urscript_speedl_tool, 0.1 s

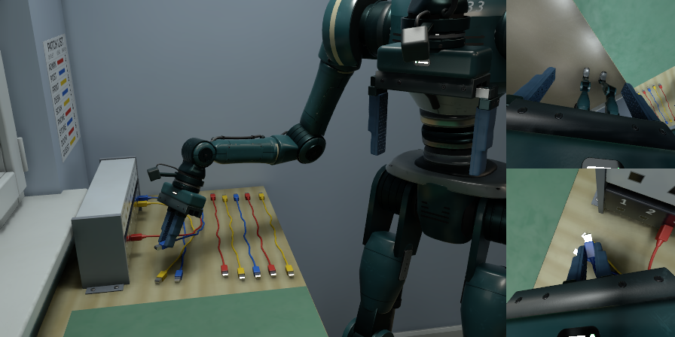R -212 528 1046, -37 87 -33, -67 0 74, 14. L 191 188 573, 0 100 0, -73 0 68, 110. Base. Camera 615, -1 33 94, 100 4 0

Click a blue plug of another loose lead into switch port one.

speedl(in_tool([0.033, 0.046, 0.028, -0.43, -0.03, 0.68]), a=5) # right
rq_move(255) # right
speedl(in_tool([0.000, 0.000, 0.000, 0.00, 0.00, 0.00]), a=5) # left
rq_move(0) # left
set_base([0.000, 0.000, 0.00])
